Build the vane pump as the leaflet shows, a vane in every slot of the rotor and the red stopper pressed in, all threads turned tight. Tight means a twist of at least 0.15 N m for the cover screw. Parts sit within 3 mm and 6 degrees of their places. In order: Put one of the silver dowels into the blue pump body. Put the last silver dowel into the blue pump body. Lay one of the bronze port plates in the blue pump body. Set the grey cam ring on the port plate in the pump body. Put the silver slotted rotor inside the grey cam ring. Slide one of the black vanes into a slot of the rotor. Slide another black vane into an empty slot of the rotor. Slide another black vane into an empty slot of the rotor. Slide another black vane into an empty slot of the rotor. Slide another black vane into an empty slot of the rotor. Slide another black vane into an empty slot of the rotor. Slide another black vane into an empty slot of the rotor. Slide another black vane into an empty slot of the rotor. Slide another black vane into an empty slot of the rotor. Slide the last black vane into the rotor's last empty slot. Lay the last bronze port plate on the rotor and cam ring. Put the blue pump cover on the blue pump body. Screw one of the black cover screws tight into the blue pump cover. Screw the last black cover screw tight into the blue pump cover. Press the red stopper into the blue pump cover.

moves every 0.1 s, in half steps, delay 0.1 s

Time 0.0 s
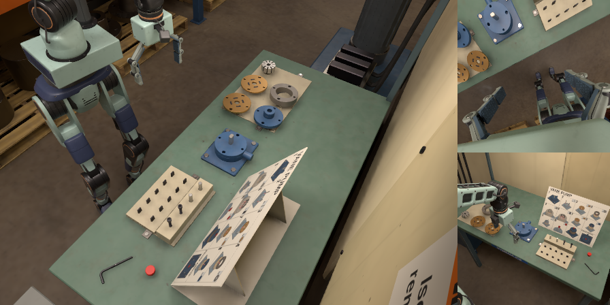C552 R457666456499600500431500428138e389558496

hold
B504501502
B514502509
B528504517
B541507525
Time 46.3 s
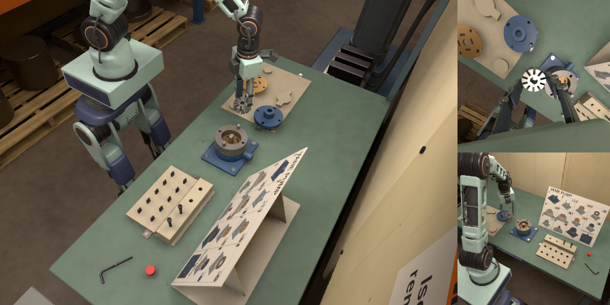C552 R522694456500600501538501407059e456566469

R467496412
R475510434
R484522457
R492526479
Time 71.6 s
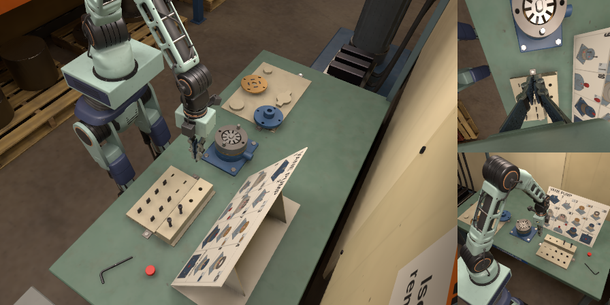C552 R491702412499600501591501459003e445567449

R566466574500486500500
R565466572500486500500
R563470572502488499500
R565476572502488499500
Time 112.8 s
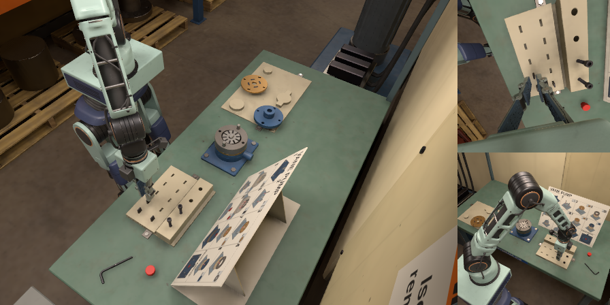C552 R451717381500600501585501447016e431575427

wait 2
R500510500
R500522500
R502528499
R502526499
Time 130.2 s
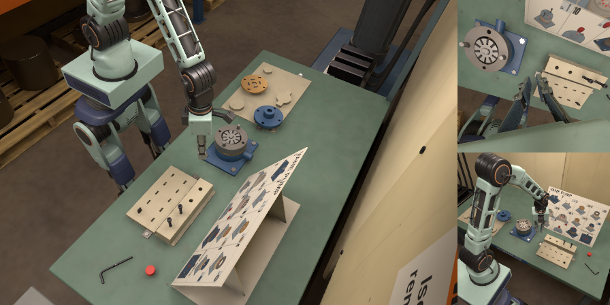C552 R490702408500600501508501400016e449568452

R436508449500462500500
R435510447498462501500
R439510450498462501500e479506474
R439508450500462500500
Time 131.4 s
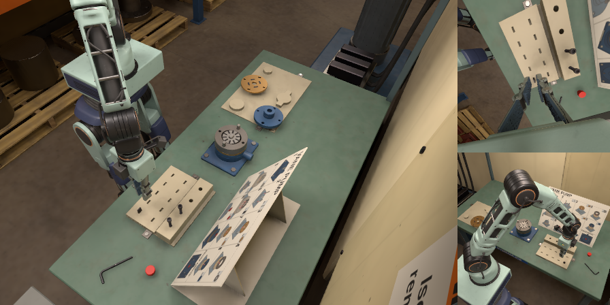C552 R449711375500600502582501443016e429575427

R488534490498492501500
R495526498
hold
R500504500500500500500
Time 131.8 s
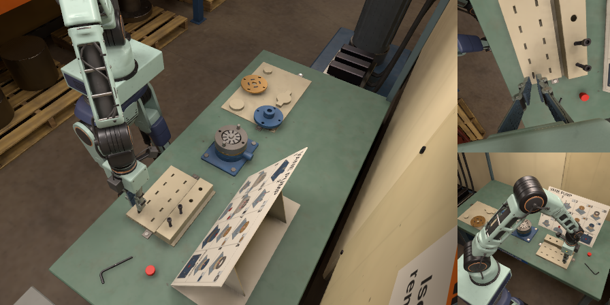C552 R446718373500600501585501447016e429578424

hold
hold
hold
R500508500
R500518500
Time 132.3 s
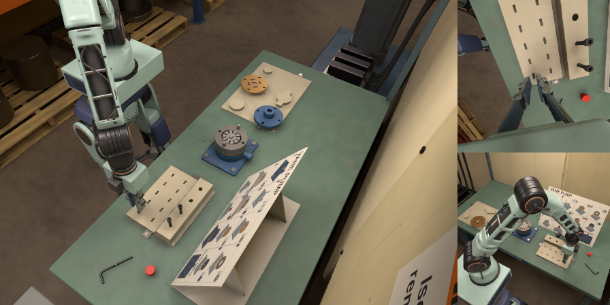C552 R446718373500600501585501447016e429579423

R502526499
R502528499
R500518500
hold
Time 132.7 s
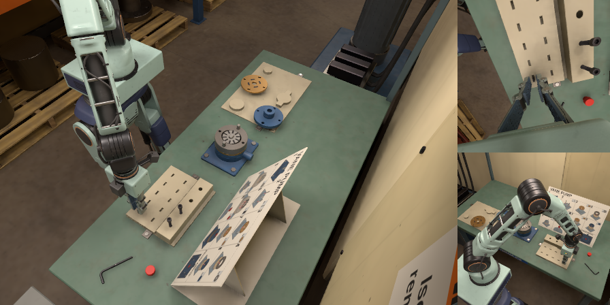C552 R446723373500600501585501447016e430581420

hold
R500500500500500500484
hold
hold
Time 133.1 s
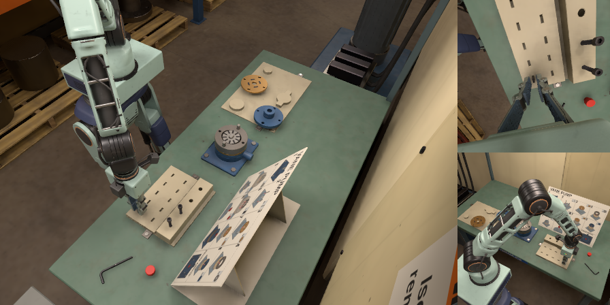C552 R446723373500600501585501447015e430581420

hold
hold
hold
hold
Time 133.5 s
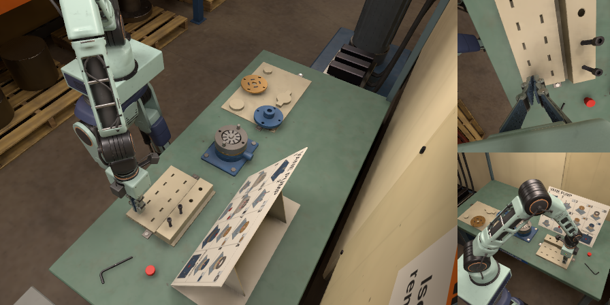C552 R446723373500600501585501447003e430581420

hold
R501486502
R501470504500502500500
R512458515500510500500
R528454528500520500500
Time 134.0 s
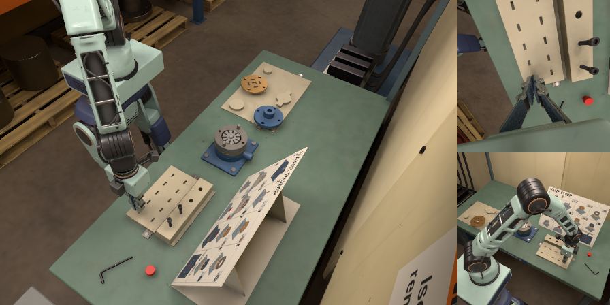C552 R446720373500600501585501447003e429579422

R541458542500528500500
R549466552502534499500
R553474555502538499500
R555478554500538500500
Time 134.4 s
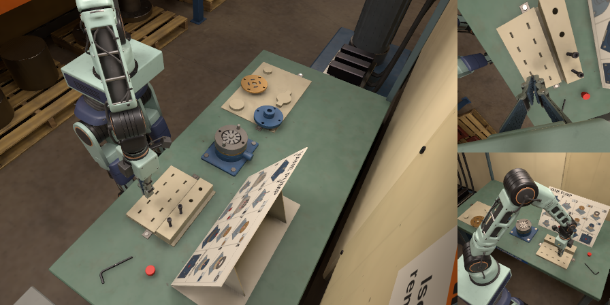C552 R456711383500600501570500429003e435571435

R555480556501538502500
R553480557502538499500
R553482557502540499500
R553482557502540499500
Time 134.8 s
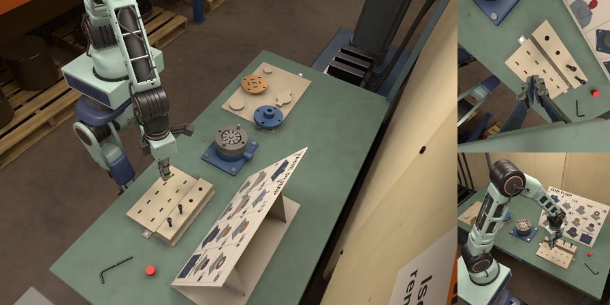C552 R466707393500600500550500413003e439568442

R553482555502538499500
R553480555500538500500
R553482557500538500500e521490544
R555482556502538499500e520492542
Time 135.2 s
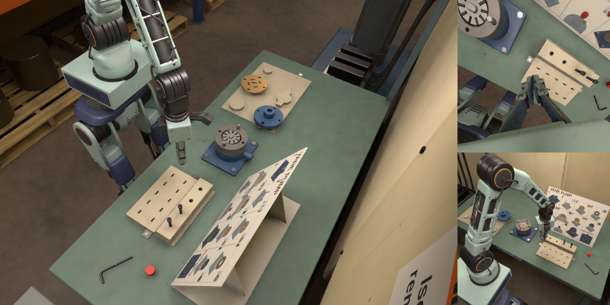C552 R479702407500600500518500402003e445565454

R555482554502538499500
R553480555500538500500
R553480555500538500500
R553482557502540499500
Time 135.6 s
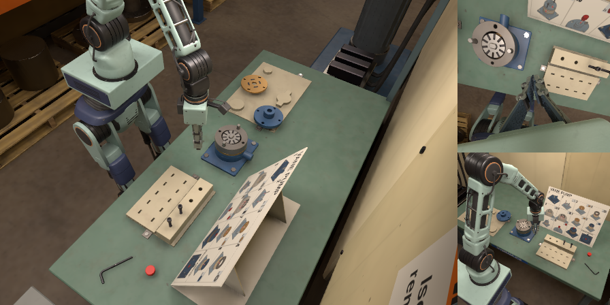C552 R489698418499600500493500400003e447564460

R553484557502540499500
R552488553502538499500
R549494550501534497500
R540502543502530499500
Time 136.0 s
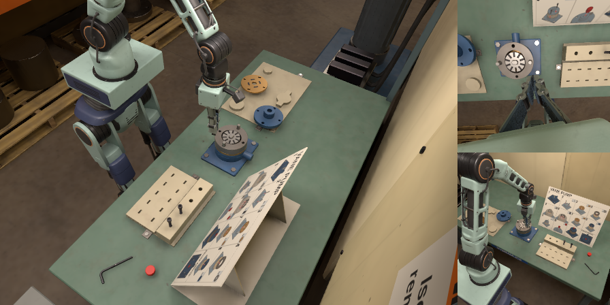C552 R501695430499600500464500407003e450564467

R531514531500522500500
R521526522500514500500
R511528511499508498500
R503522503
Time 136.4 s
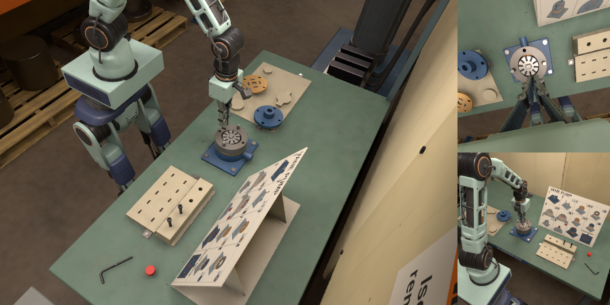C552 R508698437499600500448499414003e455566469

R498512501
hold
hold
hold
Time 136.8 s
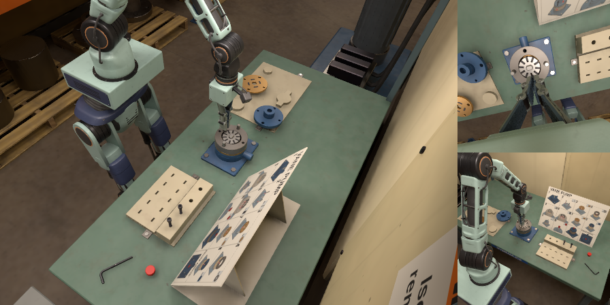C552 R508701437500600500447500415003e457567469

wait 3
R503506503
R505512507
R504518505
R501520502
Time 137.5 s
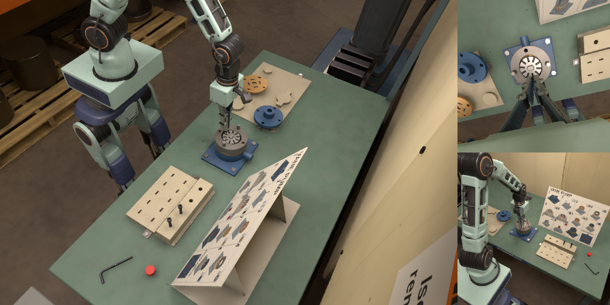C552 R509703438500600500447500415003e458567468

R500522500
R500522500
R500520500
R500514500
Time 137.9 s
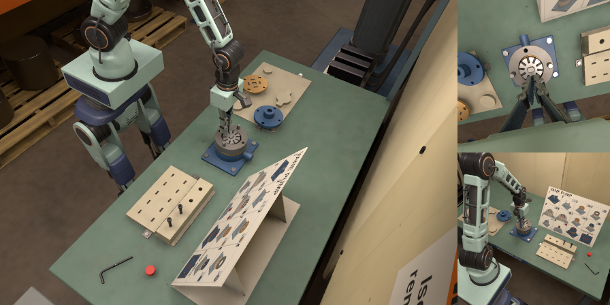C552 R509707438500600500447500415003e461569467

R500508500
hold
hold
hold
R499500498500500500510
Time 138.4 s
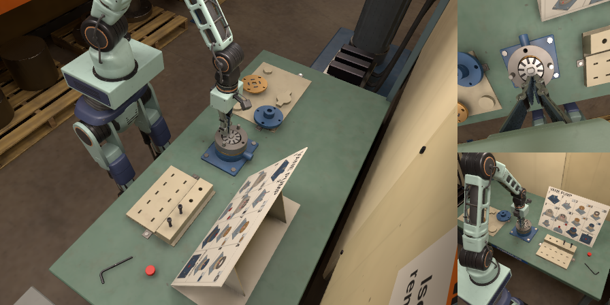C552 R509709438500600500447500415003e462570467

R499500498500500500507
R500500500
hold
hold
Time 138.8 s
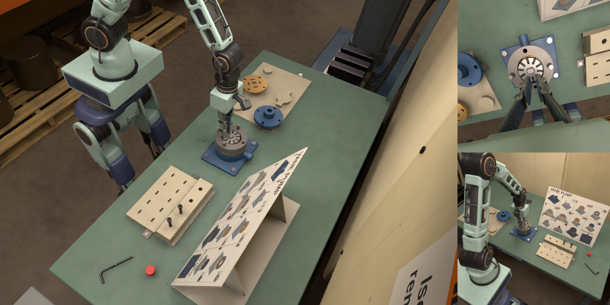C552 R509709438500600500447500415013e462570467

hold
R500488500500500500540
R501476504500500500540
R509470524500500500540
R516476548501500502540
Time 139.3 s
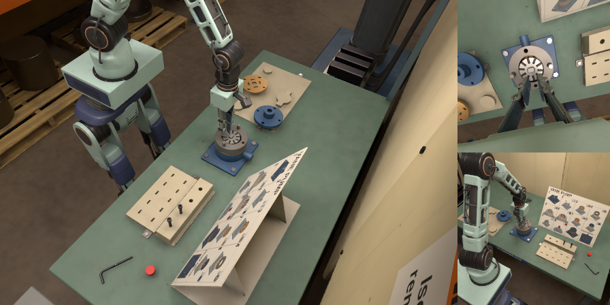C552 R509705439500600500447500415032e459568469

R527486573500500500540
R532496592500500500540
R535504600500500500540
R535510600502500499540
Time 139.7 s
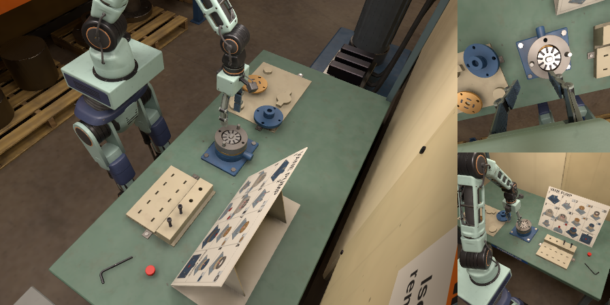C552 R514703453500600500447499415081e459567475

R535514600502500499530
R535514598
R537514599
R535514600
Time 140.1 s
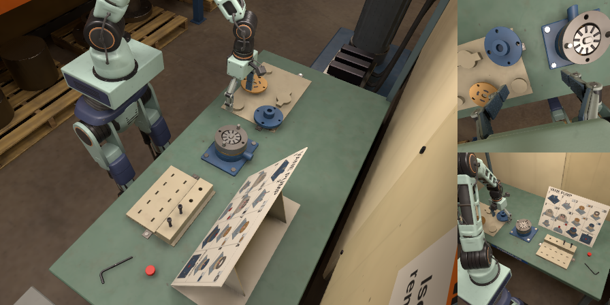C552 R522705475500600499447499415125e464570483

R535514600
R535514600
R535516600
R535520600
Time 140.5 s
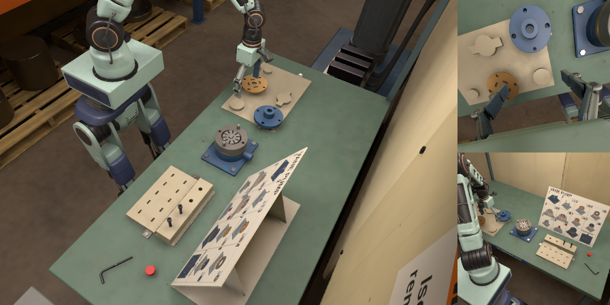C552 R531709499499600499447499415125e471576496

R532524592
R529528583
R523536562
R515540539
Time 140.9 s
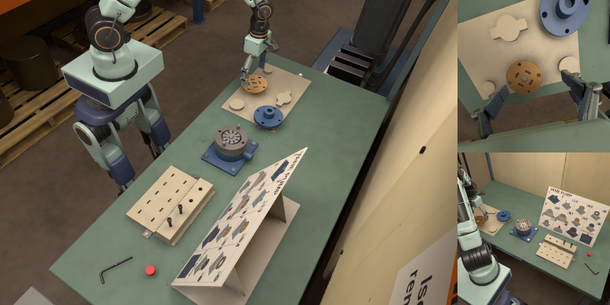C552 R538715518499600499447499415125e477585506

R506532517
R501522504
R500510500
hold
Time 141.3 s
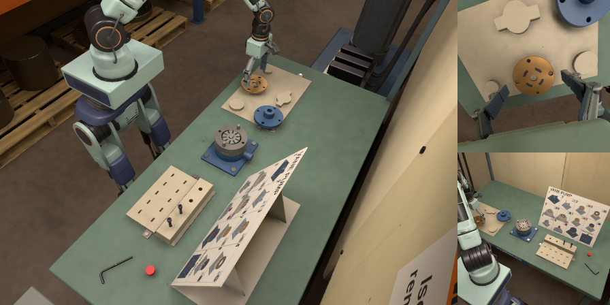C552 R539721522500600499447499415125e480588507

hold
hold
hold
R500510500
R503520501
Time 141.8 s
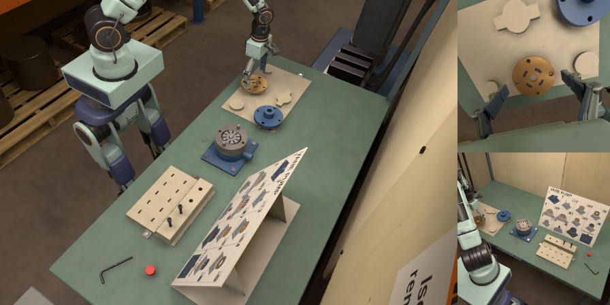C552 R539721522500600500447500415125e480588507

R503528501
R500528500
R500518500
hold
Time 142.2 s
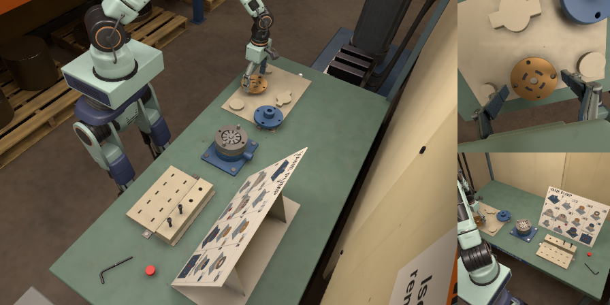C552 R539726522500600500447500415125e482591508

hold
R500500500500500500473
hold
hold
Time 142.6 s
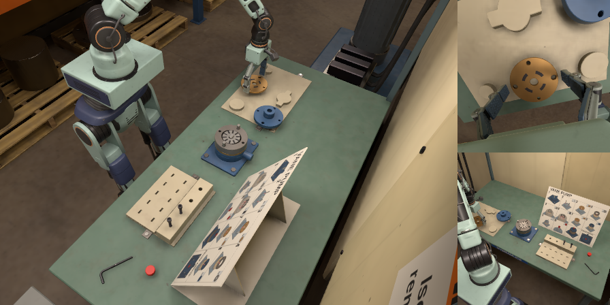C552 R540727522500600500447500415123e483591508

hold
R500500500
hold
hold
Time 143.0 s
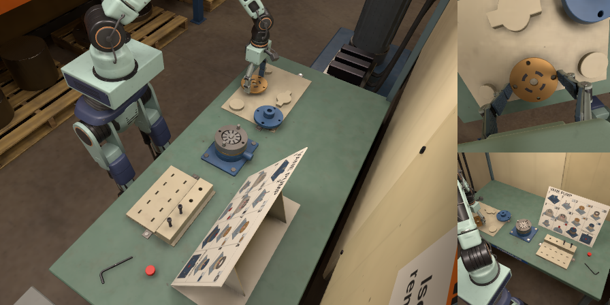C552 R540727522500600500447499415111e483591508

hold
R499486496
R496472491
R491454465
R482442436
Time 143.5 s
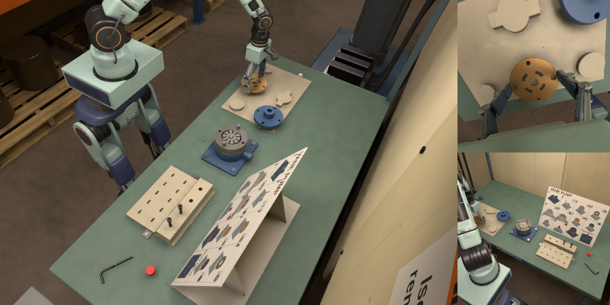C552 R539724520500600500447500415111e480587506

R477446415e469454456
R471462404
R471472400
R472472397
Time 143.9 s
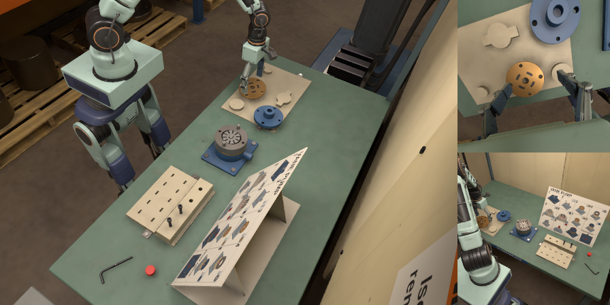C552 R534714504501600500447501415111e474579498

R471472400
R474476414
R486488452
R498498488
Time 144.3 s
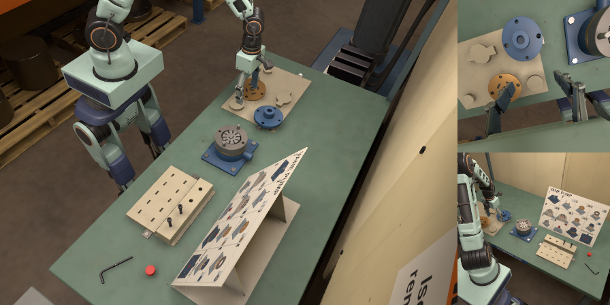C552 R528708483500600500447501415098e469573487

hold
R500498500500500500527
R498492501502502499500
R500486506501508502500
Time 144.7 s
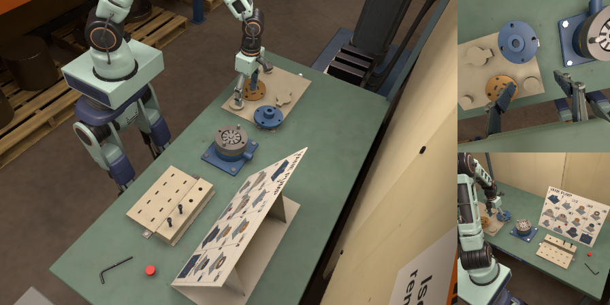C552 R528708482500600500447500415099e468573486

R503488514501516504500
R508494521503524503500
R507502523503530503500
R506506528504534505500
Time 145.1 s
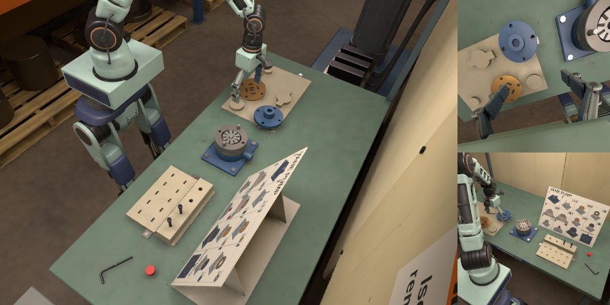C552 R529705484499600502438501422125e468573487

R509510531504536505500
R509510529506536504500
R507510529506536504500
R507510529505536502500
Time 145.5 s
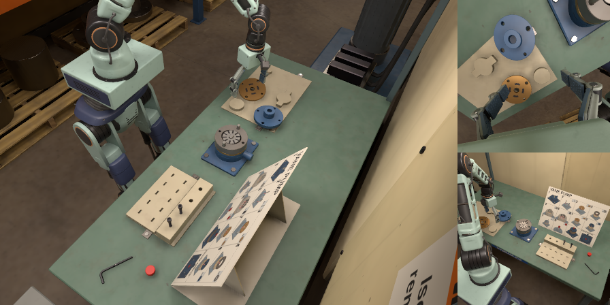C552 R530707491496600506417500444125e471576491

R509512531507536502500
R509512529507536502500
R509510529507536502500
R509510529507536502500
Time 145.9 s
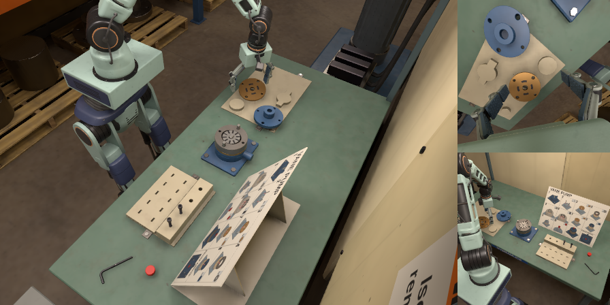C552 R532710497496599511406500466125e473577493

R509510529507536502500
R507512529506536500500
R507512529506536500500
R509512529508534499500
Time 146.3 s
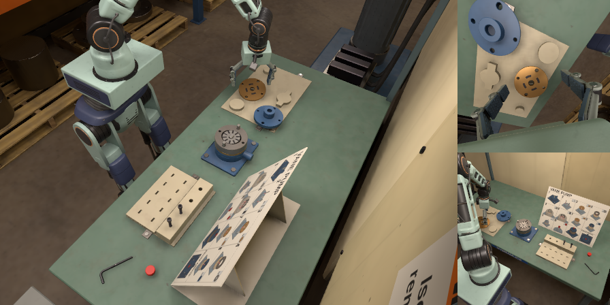C552 R534712504500599517400500497125e474579496

R510512526506530500500
R506516521506526498500
R504524516504520499500
R504528509502514499500
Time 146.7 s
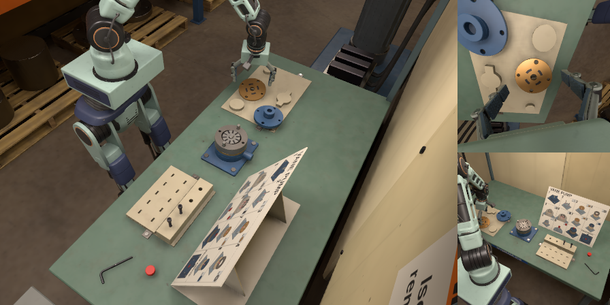C552 R536715509504598520401500517125e475580497

R502526506
R499520503
R499510498
R500504500
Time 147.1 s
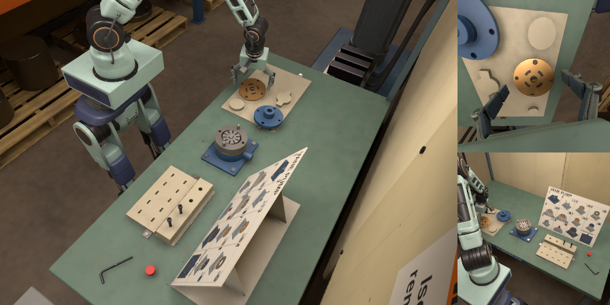C552 R536721510505598521403500523125e478583497

hold
R500500500
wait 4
R503500501
hold
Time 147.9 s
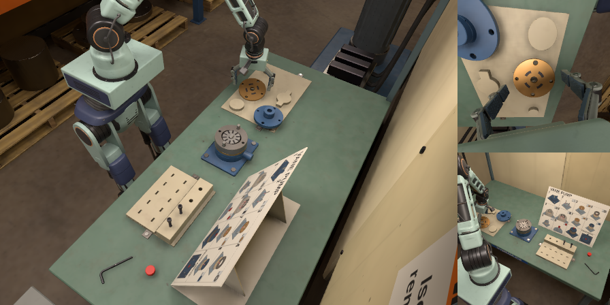C552 R536721510505598521403501523125e478583497

R500500500
hold
hold
R502512510
R505524519
